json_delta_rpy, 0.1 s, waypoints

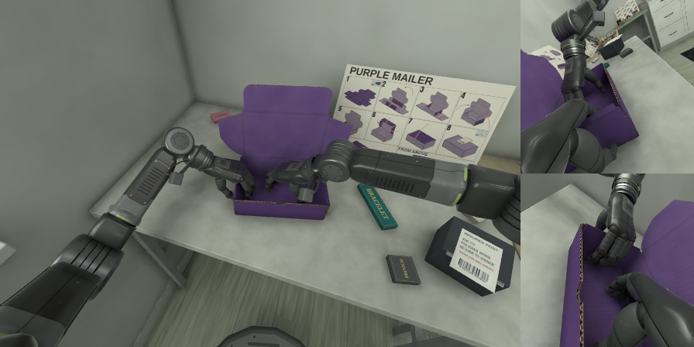R 500 -39 17, 2 2 -100, 53 85 3, 84, tips 13 -5 124, 21 94 125, 4 94 125, -12 95 122, -27 95 107. L 484 86 22, -11 -21 -97, -3 98 -21, 16, tips 16 -34 122, 20 -64 124, 4 -66 124, -12 -67 121, -27 -68 109. Base. Head 3 44. Camera 109 5 545, 67 4 -74, 5 -100 0

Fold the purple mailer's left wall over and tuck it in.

{"right": {"position": {"x": -1.7, "y": -1.8, "z": -6.7}, "rotation": {"roll": 0.6, "pitch": 0.1, "yaw": -0.5}, "grip": 0.84, "thumb": {"thumb_x": 1.4, "thumb_y": 3.8, "thumb_z": 1.1}, "index": {"index_x": -0.1, "index_y": -0.6, "index_z": -0.5}, "middle": {"middle_x": 0.1, "middle_y": 0.6, "middle_z": 0.2}, "ring": {"ring_x": 0.0, "ring_y": 0.2, "ring_z": 0.0}, "little": {"little_x": -0.2, "little_y": 1.3, "little_z": -0.2}}, "left": {"position": {"x": 1.1, "y": 1.0, "z": 1.4}, "rotation": {"roll": 0.0, "pitch": -0.2, "yaw": 0.1}, "grip": 0.00, "thumb": {"thumb_x": 2.0, "thumb_y": -23.9, "thumb_z": -9.1}, "index": {"index_x": 0.2, "index_y": 16.6, "index_z": -5.4}, "middle": {"middle_x": 0.1, "middle_y": 7.8, "middle_z": -2.5}, "ring": {"ring_x": -0.3, "ring_y": 4.7, "ring_z": -1.1}, "little": {"little_x": 1.0, "little_y": 4.0, "little_z": -1.0}}, "base": {"forward": -0.6, "left": 0.1, "turn_left": 0.0}, "head": {"pan": 0.3, "tilt": -0.1}}
